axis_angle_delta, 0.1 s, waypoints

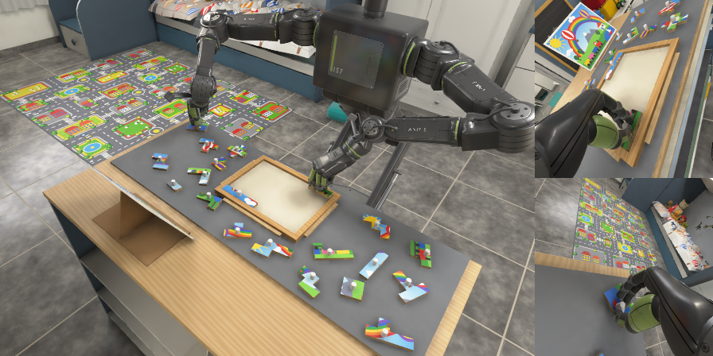R 379 -435 33, 0 -1 -100, -50 -86 1, 19, tips 15 31 124, 24 65 125, 6 65 125, -10 41 64, -21 39 58. L 379 102 48, 2 -3 -100, -76 65 -3, 4, tips 14 -38 125, 24 -55 126, 6 -57 125, -10 -41 64, -21 -40 57. Base. Camera 1093 455 732, -60 -47 -65, -63 78 3

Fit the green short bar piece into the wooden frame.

right position: 0.0 0.0 0.0; rotation: 0.92 -0.27 0.28 0.7; gripper: 1.8; thumb: 0.0 0.0 0.0; index: 0.0 -0.1 0.0; middle: 0.0 0.0 0.0; ring: 0.0 0.0 0.1; little: 0.0 0.0 0.0
left position: -0.1 0.1 -0.4; rotation: 0.05 -0.80 -0.59 0.1; gripper: 0.0; thumb: 0.1 -0.5 -0.1; index: -0.1 0.3 -0.1; middle: 0.0 0.1 -0.1; ring: 0.0 0.0 0.0; little: -0.1 0.0 0.1
base: 0.0 0.0 0.0
